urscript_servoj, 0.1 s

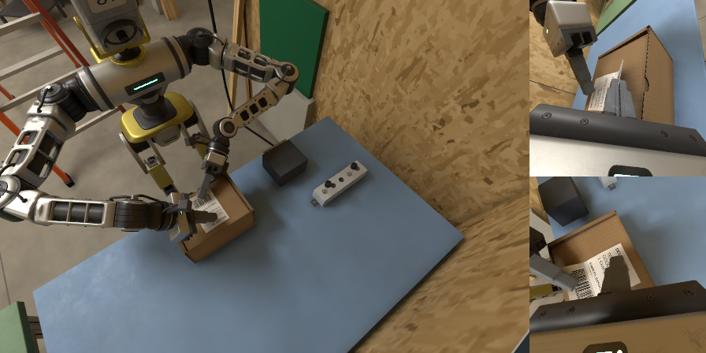R joints 90 39 -88 89 -68 51 -33, 535 -46 994, 19 68 -71, 96 -27 0, 0. L joints 73 42 -86 123 -152 33 -11, 452 -35 986, 53 -77 -36, -57 0 -82, 0. Torso joints 380. Base. Camera 829 -76 1656, -41 29 -86, 59 81 -1
servoj([1.5701, 0.6835, -1.5434, 1.5493, -1.1811, 0.8982, -0.5679]) # right
rq_move(255) # right
servoj([1.2667, 0.7295, -1.4991, 2.1409, -2.6453, 0.5685, -0.1859]) # left
rq_move(254) # left
set_torso([0.380])
set_base([0.000, 0.000, 0.0000])

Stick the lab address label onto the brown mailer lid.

servoj([1.5439, 0.6817, -1.5509, 1.5474, -1.1944, 0.8765, -0.5785]) # right
rq_move(254) # right
servoj([1.2689, 0.7289, -1.5013, 2.1385, -2.6396, 0.5661, -0.1873]) # left
rq_move(255) # left
set_base([0.000, 0.000, -0.0002])
